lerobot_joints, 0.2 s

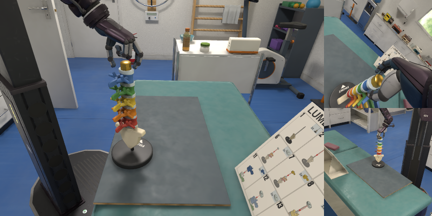R joints 14 100 -121 131 136 70 -14, 65 -419 337, 0 0 -100, 68 -73 0, 46, tips 12 11 104, 20 69 105, 5 69 105, -8 34 52, -18 33 47. Torso joints 906. Base. Camera -249 -854 525, 62 58 -53, 69 -72 2
{"j1.pos": 13.8, "j2.pos": 100.0, "j3.pos": -120.9, "j4.pos": 131.3, "j5.pos": 135.6, "j6.pos": 70.2, "j7.pos": -14.1, "grip.pos": 57, "thumb_x.pos": 11.8, "thumb_y.pos": 10.8, "thumb_z.pos": 104.1, "index_x.pos": 20.2, "index_y.pos": 68.8, "index_z.pos": 105.1, "middle_x.pos": 5.1, "middle_y.pos": 69.4, "middle_z.pos": 105.2, "ring_x.pos": -8.0, "ring_y.pos": 34.3, "ring_z.pos": 52.4, "little_x.pos": -18.3, "little_y.pos": 32.9, "little_z.pos": 47.2, "t1.pos": 905.6, "forward.pos": 0.0, "left.pos": 0.0, "turn_left.pos": 0.0}

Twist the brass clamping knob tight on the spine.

{"j1.pos": 13.8, "j2.pos": 101.0, "j3.pos": -120.4, "j4.pos": 130.6, "j5.pos": 135.3, "j6.pos": 68.6, "j7.pos": -13.5, "grip.pos": 51, "thumb_x.pos": 12.8, "thumb_y.pos": 14.8, "thumb_z.pos": 104.1, "index_x.pos": 20.2, "index_y.pos": 67.8, "index_z.pos": 105.1, "middle_x.pos": 5.1, "middle_y.pos": 68.4, "middle_z.pos": 105.2, "ring_x.pos": -8.0, "ring_y.pos": 34.1, "ring_z.pos": 55.1, "little_x.pos": -17.3, "little_y.pos": 33.0, "little_z.pos": 49.8, "t1.pos": 905.6, "forward.pos": 0.1, "left.pos": 0.0, "turn_left.pos": 0.0}
